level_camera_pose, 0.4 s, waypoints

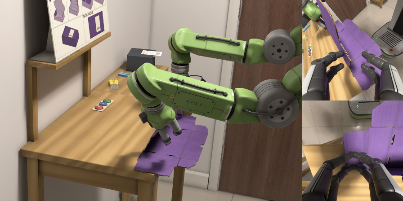R 125 662 1598, -1 100 0, -27 0 -96, 0, tips 19 -4 145, 18 5 145, -18 7 145, -18 -2 145. L 70 575 1272, 23 74 64, 58 43 -70, 43, tips 18 30 147, 18 -29 147, -18 -30 146, -18 30 147. Base. Camera 1498, 2 36 93, 100 -6 0
R531666649499600500473500404000t500500500i500500500m500500500r500500500 L517644568523574564558543430043t500500500i500500500m500500500r500500500 B500500500

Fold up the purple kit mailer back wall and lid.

R532670649500600500472500404000t499526484i500465475m500464475r500535474 L519646567528573562540549423041i500502499
